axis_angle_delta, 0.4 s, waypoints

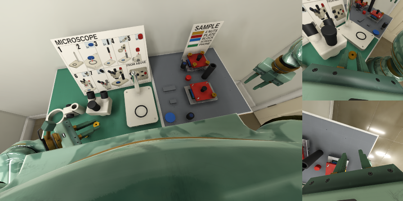R 301 -552 139, 1 0 -100, -87 -49 -1, 37. L 249 212 121, 42 -72 -56, -87 -50 0, 24. Base. Camera 122 -10 575, 39 -8 -92, -19 -98 0

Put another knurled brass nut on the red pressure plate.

right position: 0.0 -0.1 0.0; rotation: 0.97 -0.25 -0.01 0.1
left position: 0.0 -0.1 0.0; rotation: 0.93 -0.36 0.11 0.1; gripper: 0.0
base: -1.1 -6.2 0.0
